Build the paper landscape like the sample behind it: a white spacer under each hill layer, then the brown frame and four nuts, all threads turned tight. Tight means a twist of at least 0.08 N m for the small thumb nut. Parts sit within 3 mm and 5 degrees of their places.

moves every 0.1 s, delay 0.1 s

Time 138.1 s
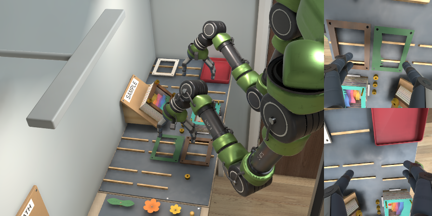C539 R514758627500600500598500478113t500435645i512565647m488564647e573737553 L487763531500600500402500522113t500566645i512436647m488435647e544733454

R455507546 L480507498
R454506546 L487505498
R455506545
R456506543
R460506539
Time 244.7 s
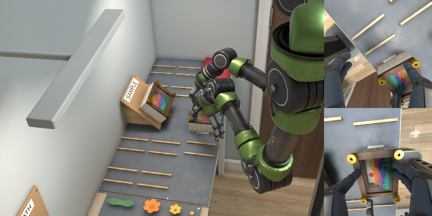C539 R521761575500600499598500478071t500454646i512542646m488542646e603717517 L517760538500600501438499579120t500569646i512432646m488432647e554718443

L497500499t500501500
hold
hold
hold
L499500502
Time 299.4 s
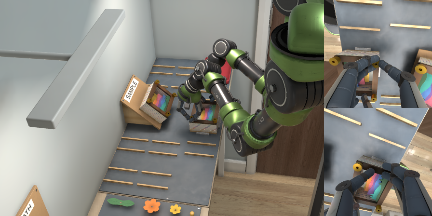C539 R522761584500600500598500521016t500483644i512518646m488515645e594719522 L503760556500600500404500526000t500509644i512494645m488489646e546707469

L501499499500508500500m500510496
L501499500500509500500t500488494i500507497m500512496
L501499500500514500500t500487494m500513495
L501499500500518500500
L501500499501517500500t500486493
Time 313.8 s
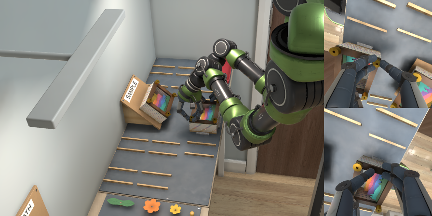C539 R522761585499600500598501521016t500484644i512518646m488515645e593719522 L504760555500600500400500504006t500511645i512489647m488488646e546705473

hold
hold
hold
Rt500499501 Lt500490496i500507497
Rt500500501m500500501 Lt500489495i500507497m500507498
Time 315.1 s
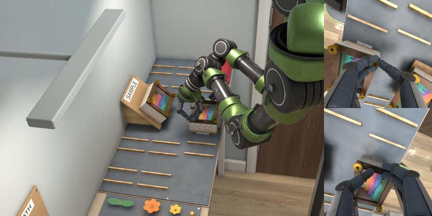C539 R522761585499600500598501521018t500482644i512518646m488518645e594719522 L503760556500600500400500496000t500509644i512493645m488492645e545705473

Rm500499501 Lt500511501i500487501m500488502
Lt500509501i500485502m500487503
L501499499t500503500
Ri500501500 Li500498500m500499500
Rt500499500m500501500 Li500502500
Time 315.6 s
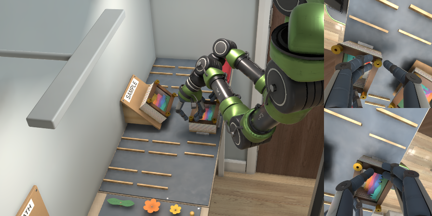C539 R522760584499600500598501521018t500482645i512517646m488517646e593719522 L504760555500600500400500496025t500521645i512479646m488479647e546705473

Lm500502500
hold
Rm500501501
Rt500500501m500500501
Rt500501500i500498499m500499500
L501498499
Ri500499500 L501494499
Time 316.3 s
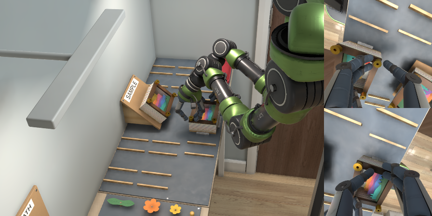C539 R522761584499600500598501521018t500483644i512518646m488517646e593719522 L504760555500600500400500496023t500520645i512481646m488481647e545705473

L501489499500498500500
L500488499500493500500
L500488499500489500500
L500491499500486501500
Rt500500501m500500501 L501494499500487501500
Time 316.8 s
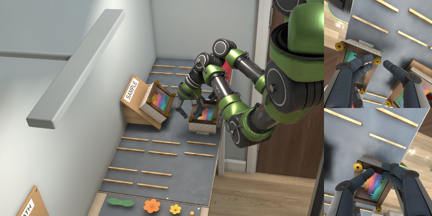C539 R522761584499600500598501521017t500483644i512517646m488517645e593719522 L504756555500600500401500489023t500520645i512481646m488481647e545704474

L501497498500491500500
Rt500499501
Ri500501500
Rm500501501
Rt500498501
hold
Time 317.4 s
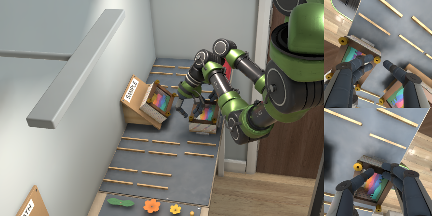C539 R522761584499600500598501521018t500483644i512518646m488517646e593719522 L504755555500600500403500477023t500520645i512481646m488481647e545703476

Ri500501500
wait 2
L500503500m500501500
L500507500t500496499i500503499m500504499
L500510500t500498501i500501501m500502500
L500511500t500496499i500503499m500504499
L500509499t500501500i500499500m500500501
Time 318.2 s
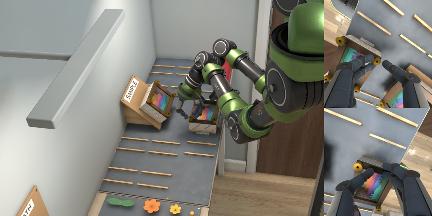C539 R522761584499600500598501521018t500483644i512518646m488517646e593719522 L504758555500600500403500477018t500518645i512482646m488483646e545702477

Rm500502501 L501506499t500501500i500500501m500499500
Li500499501
Lt500497501i500503501m500505500
Li500506500m500505500
Lt500496500m500505500
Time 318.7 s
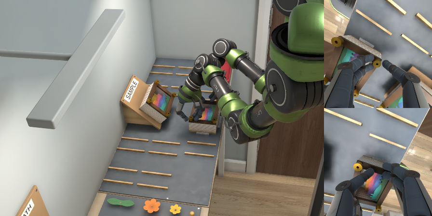C539 R522761584499600500598501521018t500483644i512518646m488517646e593719522 L504760555500600500403500477016t500517645i512483647m488485647e545702477

Lt500495500i500506500
Lt500499500i500506500m500501500
Li500506500
Lt500496499i500503499m500503499
Lt500490496i500506497m500508497
L500500499500501501500t500486494i500508495m500511496
L500500500501508501500m500510496
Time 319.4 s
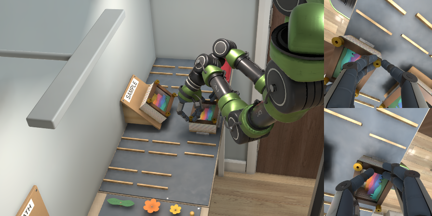C539 R522761584499600500598501521018t500483644i512518646m488517646e593719522 L504760555500600500403500477009t500515646i512490647m488487647e545702477

L500499500501516500500t500488495i500508496m500510496
L500499500500522500500
L500499500500524500500i500509497
L500499500500525500500
L501499499501524500500t500487495i500511496m500509497
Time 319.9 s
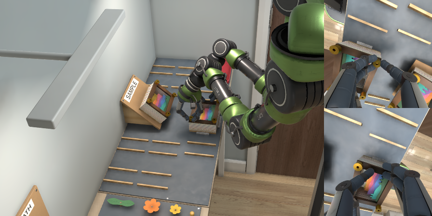C539 R522761584499600500598501521018t500483644i512518646m488517646e593719522 L503760556500600500400500500007t500513645i512489647m488488646e545705473

R501499499500500500500 L501499499500499500500t500486494i500514494m500510496
hold
hold
hold
hold
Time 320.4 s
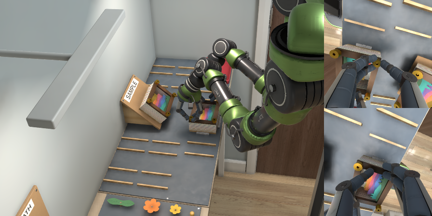C539 R522760584499600500598501521019t500482645i512518646m488517646e593719522 L503760556500600500400500507007t500513645i512490647m488489646e546706472

R501502499 L500499499500507500500t500485494m500511496
R501504499 L500499499500513500500t500485493i500514494
L500499500500517500500m500511495
L501500500501518500500
L501500500501518500500
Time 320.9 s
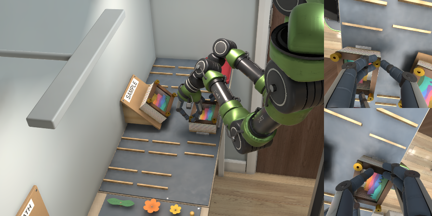C539 R522760584499600500598501521019t500482645i512518646m488518646e593719522 L503760556500600500402500519007t500513645i512490647m488489646e546707470

L501499500501519501500
L501499500500519501500
R502504499 L501499500500518500500
L501499499500512500500
L501499499
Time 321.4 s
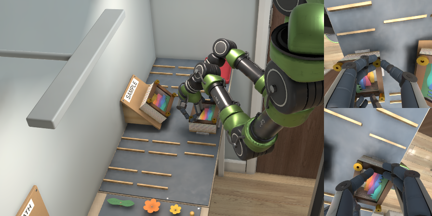C539 R522760584499600500598501521019t500482645i512518646m488518646e593719522 L503760556500600500411500545007t500513645i512489647m488489646e546709466

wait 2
Lt500484493i500514494
Lt500489495i500509496m500506497
Lt500499499i500499499m500498500
Lt500506501i500493500m500492501
R501504498 Lt500507501i500493500m500491501
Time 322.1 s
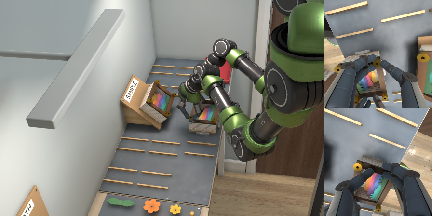C539 R522760585499600500598501521019t500482645i512518646m488517646e593719522 L504760556500600500413500550009t500514645i512487647m488489646e546709465

Lt500507501i500493500m500491501
Lt500504500i500497500m500495500
Lt500501500m500499500
L500499499
L500495499
L501490499
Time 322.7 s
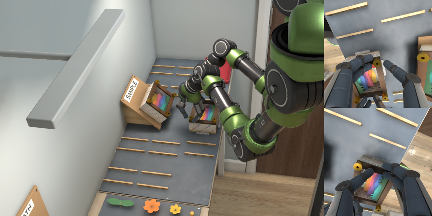C539 R522760584499600500598501521019t500482645i512518646m488518646e593719522 L503760556500600500413500550024t500521646i512480647m488480647e546709465

L505485499500498500500
L510484498500494500500
L522489495500483500500
L533495492500471500500
L540499491500464500500
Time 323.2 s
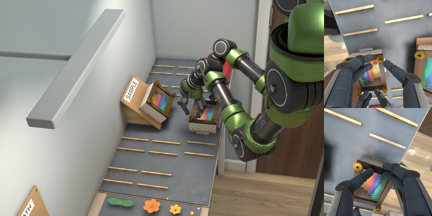C539 R522760584499600500598501521019t500482645i512518646m488518646e593719522 L507755555500600500410500543023t500521646i512480647m488481647e547709465

L540500491500463500500
L535501492500467500500
L529501493500473500500
L521500495499481500500
L513500497499487500500
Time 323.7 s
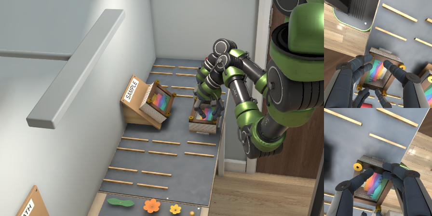C539 R522760584499600500598501521019t500482645i512518646m488518646e593719522 L523755551499600501400499492023t500521646i512480647m488481647e553709467

L507500498
hold
hold
hold
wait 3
L500503499t500497499i500503499m500502499
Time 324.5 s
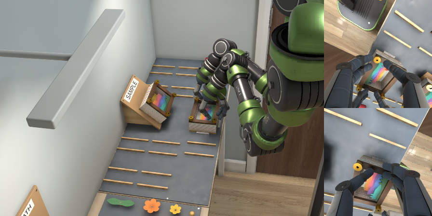C539 R522760584499600500598501521019t500482645i512518646m488518646e593719522 L526755550499600500402499481023t500521646i512480647m488481647e554709468

L500507499t500493497i500506498m500505498
L500511499t500497499i500503499m500502499
L500511499t500494498i500505499m500505499
L500509500t500492497i500506498m500507498
L500506500t500503501i500498501m500499501
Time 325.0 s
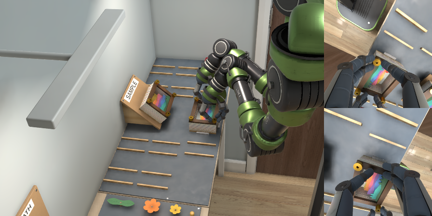C539 R522760584499600500598501521019t500482645i512518646m488518646e593719522 L526759550499600500402499481013t500515644i512485645m488485645e554709468

Lm500497502
Lt500507503i500494502m500496502
Li500497501
Lt500501501m500499500
hold
Lt500495500i500504500m500505500
Lt500494500i500505500
